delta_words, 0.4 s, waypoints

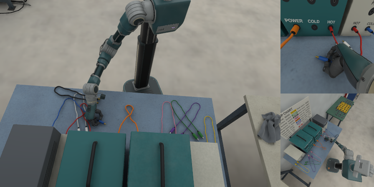R -168 1111 402, 45 86 -24, -46 -1 -89, 3, tips 18 33 106, 20 57 109, 6 45 63, -10 43 56, -22 41 51. Base. Camera 1108, 7 87 49, 100 -8 0

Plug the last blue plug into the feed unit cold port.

R up 32 close 2t501509496i501489494m500500500r500501500l501499500 B500500500
